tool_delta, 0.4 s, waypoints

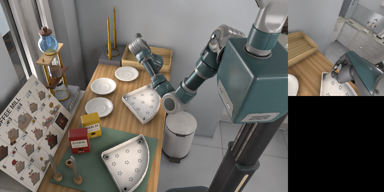R 96 826 1098, -5 97 25, 98 0 18, 3, tips 16 34 124, 17 59 125, 6 45 62, -10 42 56, -22 42 51. Base. Camera 993, 4 69 73, 100 -5 0

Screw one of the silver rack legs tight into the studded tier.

R503498505508500472502t500499500i500501500m500500500r500499500l500500500
